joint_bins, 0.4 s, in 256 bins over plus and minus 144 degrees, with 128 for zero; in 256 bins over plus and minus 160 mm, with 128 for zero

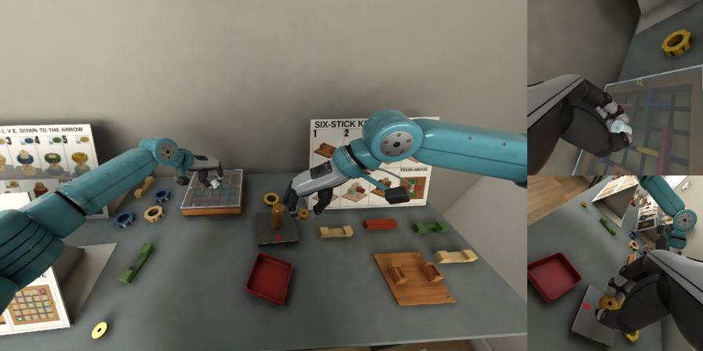R joints 101 68 -84 131 99 -57 -8, 402 -173 168, 0 0 -100, 35 94 0, 18, tips 16 29 124, 24 63 126, 6 62 125. L joints 85 16 -75 59 84 -51 -21, 663 38 68, 7 -4 -100, -55 83 -7, 11, tips 16 -32 124, 24 -57 126, 6 -58 125. Torso joints 238. Base. Head -14 41. Camera 179 -21 500, 73 -18 -66, -24 -97 0

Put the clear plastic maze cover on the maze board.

128 128 128 128 128 128 128 9 128 128 128 128 128 128 128 128 128 128 128 128 128 128 128 128 0 128 128 128 128 128 128 128 128 128 128 128 128 128 128 128
